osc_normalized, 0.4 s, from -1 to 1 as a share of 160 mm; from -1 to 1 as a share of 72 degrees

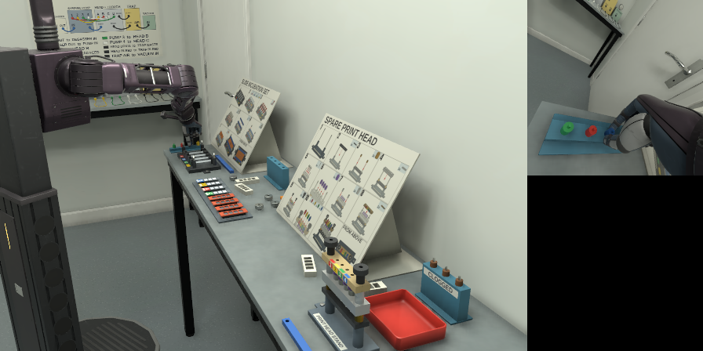R 598 45 27, 0 1 -100, 87 49 0, 2, tips 13 29 105, 13 50 106, 5 36 62, -8 34 55, -18 33 50. Base. Camera -697 -1464 559, 71 62 -33, 65 -76 -3

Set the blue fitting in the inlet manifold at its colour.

[-0.005, 0.002, 0.054, 0.000, 0.000, 0.000, 1.00, 0.003, 0.000, 0.004, 0.007, -0.002, 0.005, 0.001, 0.001, -0.027, 0.002, 0.000, -0.015, 0.007, 0.001, -0.018, 0.000, 0.000, 0.000]
